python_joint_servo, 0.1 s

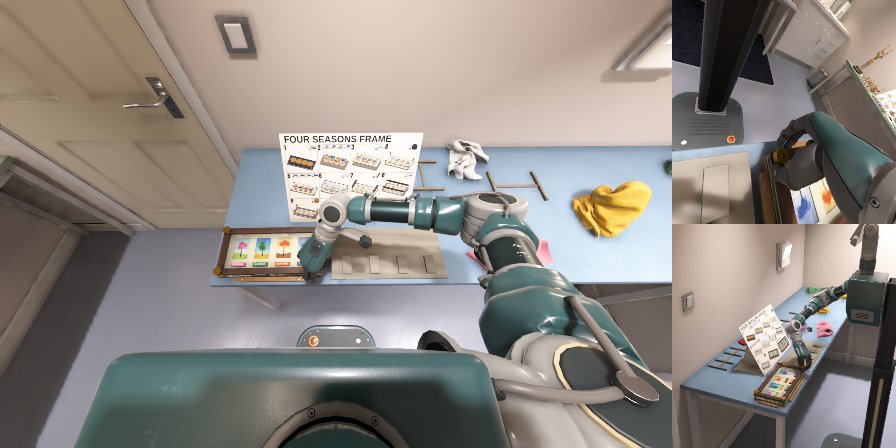R joints 57 26 -95 98 94 -63 -80, 316 49 834, 1 1 -100, -80 60 0, 30, tips 15 24 124, 24 69 125, 7 69 125, -10 40 66, -21 39 59. Torso joints 794. Base. Head 0 62. Camera 118 -3 1496, 47 0 -88, 0 -100 0
arm.servo_j([0.990, 0.459, -1.665, 1.709, 1.636, -1.108, -1.391])
arm.gripper.move(0.030)
arm.move_thumb(0.015, 0.024, 0.124)
arm.move_index(0.024, 0.069, 0.125)
arm.move_middle(0.007, 0.069, 0.125)
arm.move_ring(-0.010, 0.040, 0.066)
arm.move_little(-0.021, 0.039, 0.059)
torso.move(0.794)
base.move(0.000, 0.000, 0.000)
head.move(0.001, 1.081)

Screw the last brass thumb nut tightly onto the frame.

arm.servo_j([1.036, 0.324, -1.705, 1.592, 1.694, -1.340, -1.725])
